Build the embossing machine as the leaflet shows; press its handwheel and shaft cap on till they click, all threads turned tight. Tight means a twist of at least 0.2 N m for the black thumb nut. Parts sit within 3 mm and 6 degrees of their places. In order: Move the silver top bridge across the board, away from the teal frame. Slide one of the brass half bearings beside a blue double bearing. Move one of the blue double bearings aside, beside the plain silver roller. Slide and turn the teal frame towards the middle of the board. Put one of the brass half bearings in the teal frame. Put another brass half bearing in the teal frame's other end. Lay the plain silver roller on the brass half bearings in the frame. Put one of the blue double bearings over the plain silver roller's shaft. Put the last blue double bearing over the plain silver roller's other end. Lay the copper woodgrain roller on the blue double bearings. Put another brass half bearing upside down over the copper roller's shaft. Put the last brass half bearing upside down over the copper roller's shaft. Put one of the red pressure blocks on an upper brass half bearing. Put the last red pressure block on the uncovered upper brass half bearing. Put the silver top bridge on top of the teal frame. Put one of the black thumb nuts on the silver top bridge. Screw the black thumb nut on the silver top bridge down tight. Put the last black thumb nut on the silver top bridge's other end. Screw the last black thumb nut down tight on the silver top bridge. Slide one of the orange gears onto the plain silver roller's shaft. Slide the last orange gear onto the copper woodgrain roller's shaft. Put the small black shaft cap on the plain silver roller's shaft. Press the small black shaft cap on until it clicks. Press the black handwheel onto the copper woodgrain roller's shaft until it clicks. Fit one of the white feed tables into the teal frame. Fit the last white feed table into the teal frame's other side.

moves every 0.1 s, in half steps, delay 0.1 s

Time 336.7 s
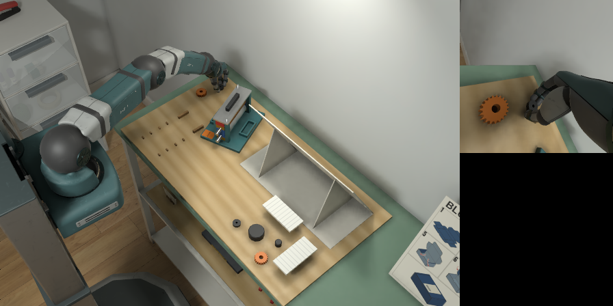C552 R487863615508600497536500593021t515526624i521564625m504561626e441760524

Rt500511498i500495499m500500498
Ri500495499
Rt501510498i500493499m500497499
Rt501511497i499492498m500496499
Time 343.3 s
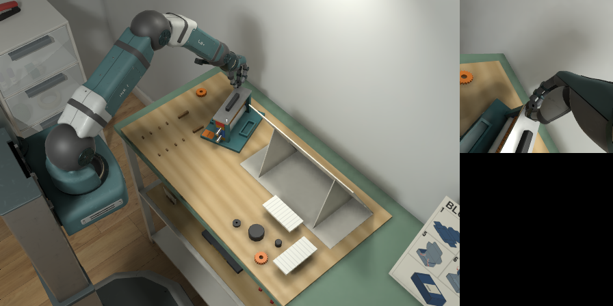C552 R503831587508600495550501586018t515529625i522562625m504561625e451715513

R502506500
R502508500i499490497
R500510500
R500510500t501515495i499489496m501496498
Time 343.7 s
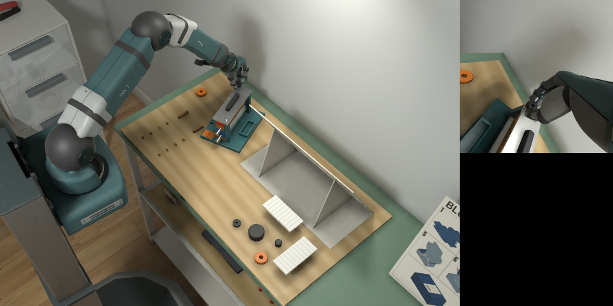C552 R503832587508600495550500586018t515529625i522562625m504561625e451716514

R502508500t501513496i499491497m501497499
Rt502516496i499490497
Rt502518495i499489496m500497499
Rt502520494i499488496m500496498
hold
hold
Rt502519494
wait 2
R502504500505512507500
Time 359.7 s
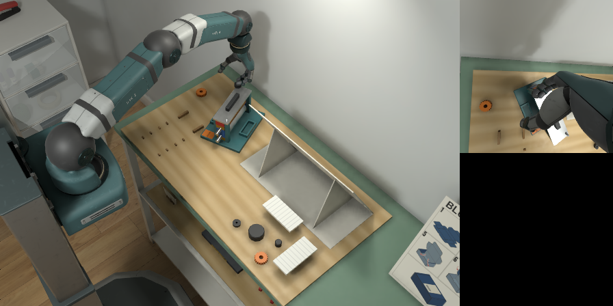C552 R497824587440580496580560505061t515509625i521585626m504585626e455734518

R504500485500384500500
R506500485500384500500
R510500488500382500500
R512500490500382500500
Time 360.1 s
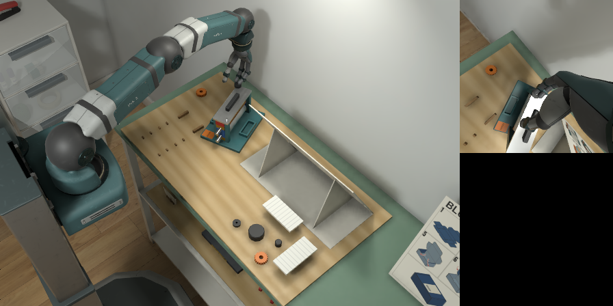C552 R499824582462580453550560562061t515509625i521585626m504585626e455740518

R513500492500382500500
R513500496500382500500
R514500498500380500500
R514500502500382500500
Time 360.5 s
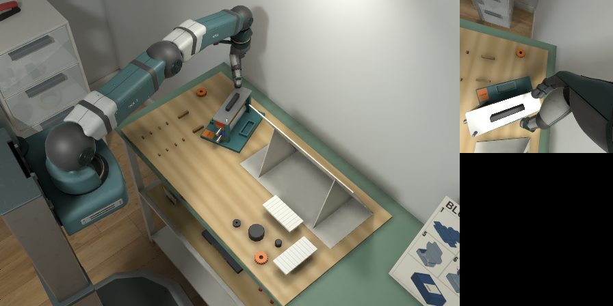C552 R504824581511580441485560579061t515509625i521585626m504585626e455745520

R515500506500382500500
R513500508500382500500
R510500511500382500500
R508498513500382500500
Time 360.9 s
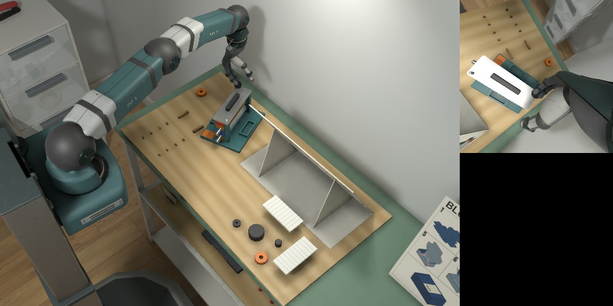C552 R508824583552580470431560540061t515509625i521585626m504585626e453742520

R504498513500382500500
R502500514500384500500
R498500514500384500500
R496500513500388500500
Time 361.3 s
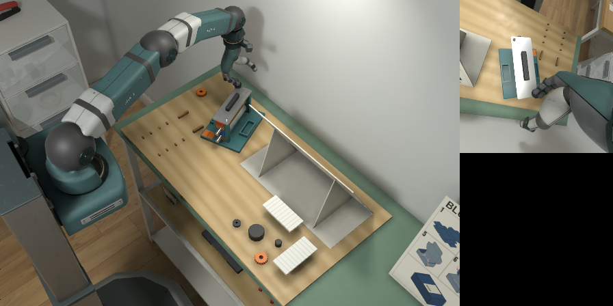C552 R509824588557580519424560475061t515509625i521585626m504585626e452736520

R498500511500426500500
R499504504500470500500
R500510502
R500516500
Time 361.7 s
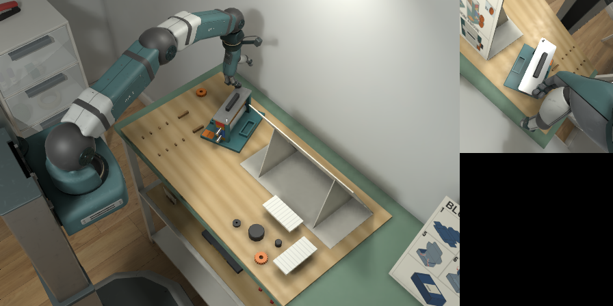C552 R508825591543580542443560445061t515509625i521585626m504585626e452733520

R500514500
hold
Ri500503500
R502510502i500504500
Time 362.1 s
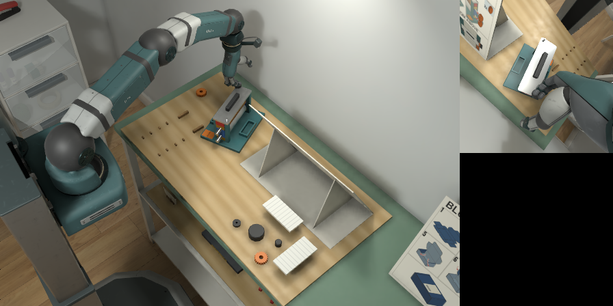C552 R508825590543580542443560444058t515509625i521582625m504583625e452734520

hold
R502510502500506500500i500505500m500503500
R504510497500542500500i500506500
R507510491500586500500
R504508487500612500500i500507500m499504501
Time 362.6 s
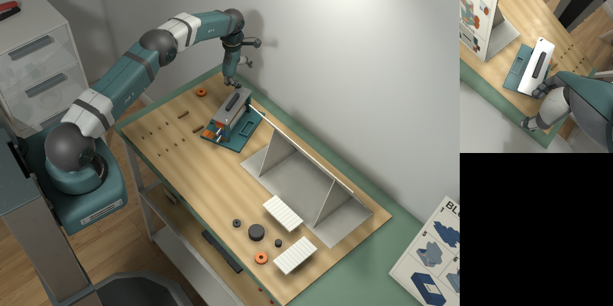C552 R508825590547580536437560451058t515509625i521581625m504583625e452735520

R502508486502618500500
R500510486502620498500i500508500
R496510487500620500500i500508500
R492510487500620500500i500508500m499504501
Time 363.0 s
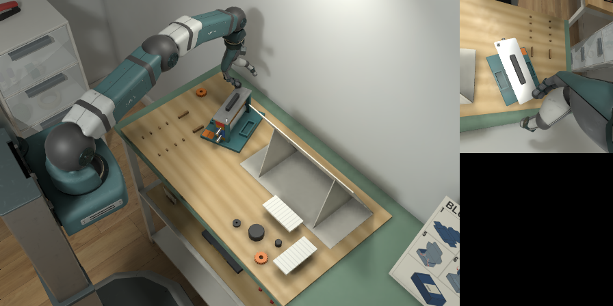C552 R509825585559580491421560513058t515509625i521582625m504583625e453741521

R490510489500622500500i500509500
R488510492500622500500
R487510494500620500500i500510500m499505501
R486510498500620500500
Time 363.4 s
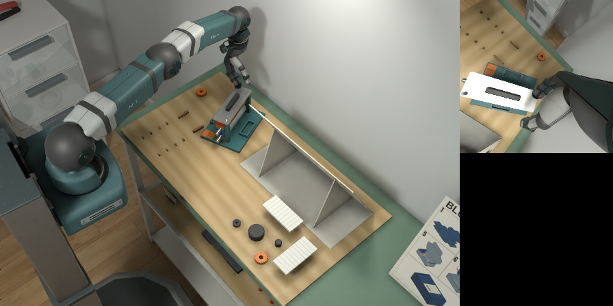C552 R506825581532580449458560568059t515509625i521582625m504584625e454747520

R486510500500620500500i501510499
R487512504500622500500
R487512508500622500500i501511499m500505500
R489510510500622500500
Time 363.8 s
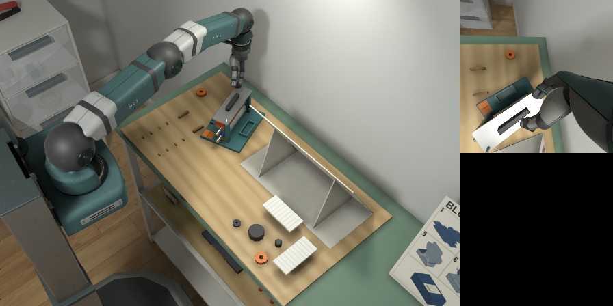C552 R501825581482580443524560577059t515509625i521583625m504584625e455744519

R492510512498620502500
R494510515498620502500i501512500
R499510516498618500500
R501510516500618500500m500506501
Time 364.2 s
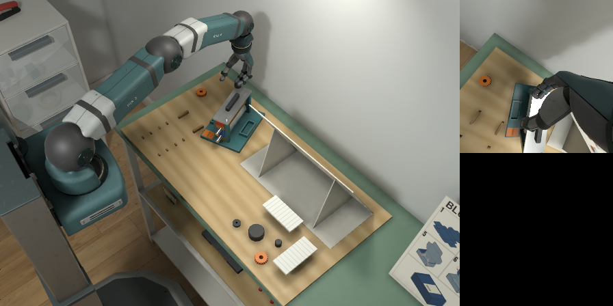C552 R498825585445580476573560532059t515509625i521583625m504584625e455738518

R503510516500616500500i501512500
R506510513498616502500
R510512512498616502500i501512500
R512512510498616502500
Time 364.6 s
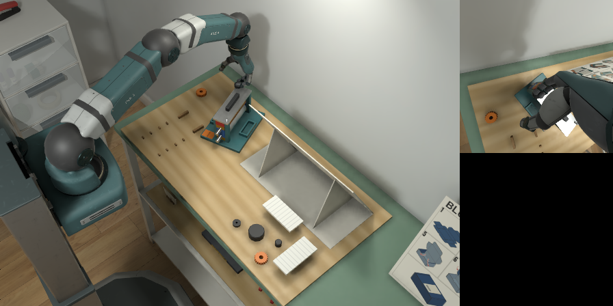C552 R498825590446580525573560467060t515509625i521584626m504585625e454732518

R513512508500616500500
R515514504500616500500i502512499
R514514502498616502500m500503501
R516514497498616502500
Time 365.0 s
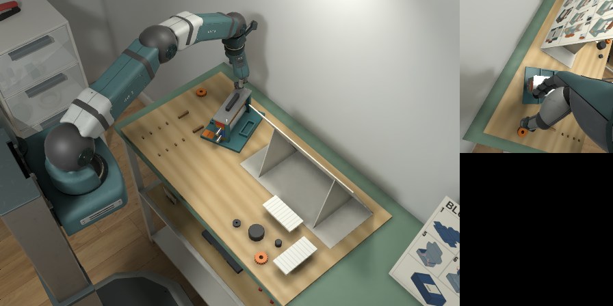C552 R502825593482579558525561425060t515509625i521584626m504586625e453730518

R515512495500610500500
R510504496500574500500i501513498m500503500
R504496497500532500500
R502496498m500501500
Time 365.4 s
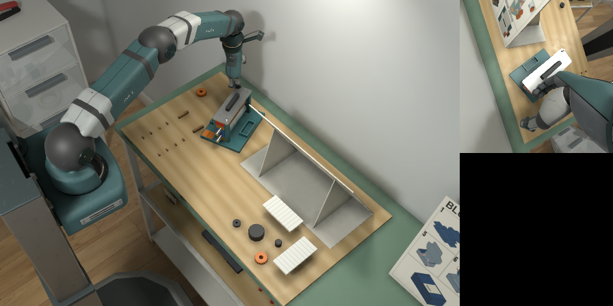C552 R506825592523580556470560426062t515509625i522586626m504586626e452731519

R500498498500496500500i500507499m500498499
R496500501500460500500i500503500m500497500
R490502504500418500500i500500501m500497500
R488502502500392500500i500498501
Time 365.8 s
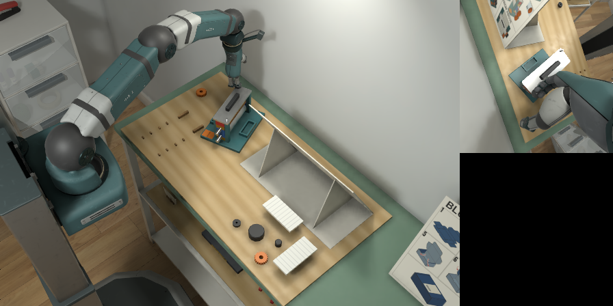C552 R506824592518580557476560424065t515509625i522593624m504586625e452730519

R486502502500386500500i500496501
R488502500500386500500i500495501
R487502496500388500500i500494500
R487500492502386500500i500495500
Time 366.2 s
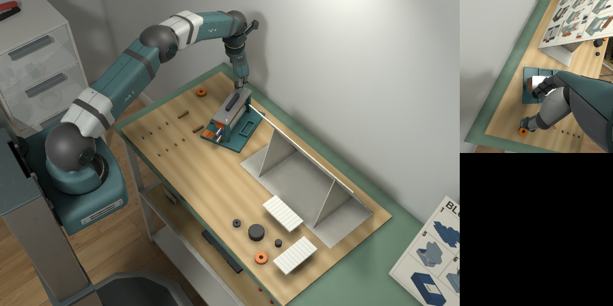C552 R501824592472580553537560429063t515509625i521589626m504584626e453730518

R488500490502386500500
R492500487500386500500
R495500485500384500500
R499500484500384500500
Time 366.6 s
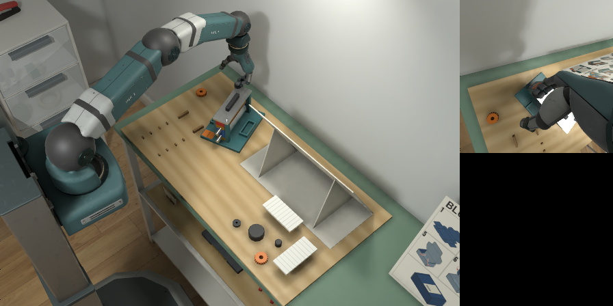C552 R498824589442580515577560480060t515509625i521585626m504584626e455732518

R499500484500384500500
R504500485500384500500
R506500487500384500500
R510500488500382500500
